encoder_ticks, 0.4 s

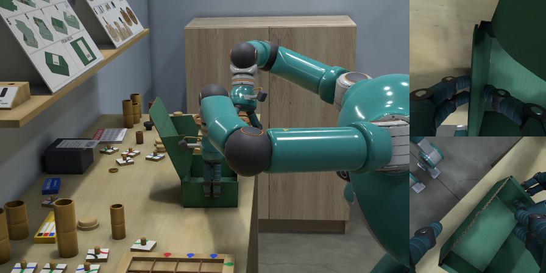R joints 124 72 -63 124 112 -74 34, 414 -50 129, 3 41 -91, 66 68 32, 94, tips 0 -56 146, 12 55 147, -12 55 147. L joints 118 59 -67 111 -84 91 -8, 485 75 49, 6 -9 -99, 5 -100 9, 13, tips 0 14 143, 12 -15 146, -12 -16 146. Torso joints 312. Base. Camera 368 1558 635, 8 -95 -29, -100 -8 -3
3455,2869,1327,3461,3321,1209,2440,94,0,-56,146,12,55,147,-12,55,147,3386,2715,1287,3307,1091,3078,1956,13,0,14,143,12,-15,146,-12,-16,146,312,0,0,2048

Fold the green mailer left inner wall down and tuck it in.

3345,2892,1325,3517,3324,1458,2656,94,0,-56,146,12,54,146,-12,55,147,3384,2714,1284,3306,1089,3078,1956,0,0,1,138,12,-2,141,-12,-4,141,313,0,0,2048
